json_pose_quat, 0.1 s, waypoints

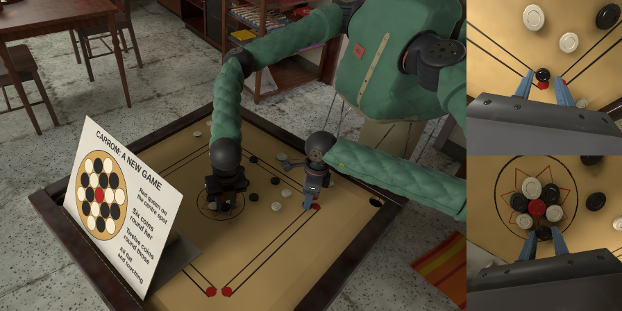R 832 298 28, -1 0 -100, -99 13 1, 30. L 587 366 28, 1 0 -100, -63 -77 0, 42. Base. Camera 1083 918 819, -30 -69 -66, -92 38 2
{"right": {"position": [0.832, 0.298, 0.028], "rotation": [0.004, 0.660, -0.751, -0.002], "gripper": 0.030}, "left": {"position": [0.587, 0.366, 0.028], "rotation": [0.001, -0.941, 0.337, -0.003], "gripper": 0.042}, "base": [0.000, 0.000, 0.000]}

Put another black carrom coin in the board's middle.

{"right": {"position": [0.835, 0.301, 0.027], "rotation": [0.001, 0.659, -0.752, 0.001], "gripper": 0.023}, "left": {"position": [0.588, 0.366, 0.029], "rotation": [0.001, -0.941, 0.339, -0.002]}}
